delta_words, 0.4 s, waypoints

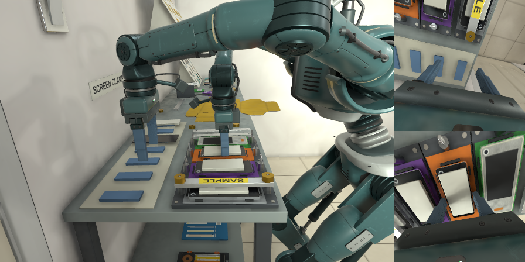R 63 308 709, 1 100 1, 9 -1 100, 62. L -124 223 540, -1 100 1, -8 1 -100, 83. Base. Camera 343, -2 34 94, 100 7 0

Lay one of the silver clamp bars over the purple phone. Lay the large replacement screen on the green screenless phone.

R up 12 tipaway 0 L right 0 B500500500
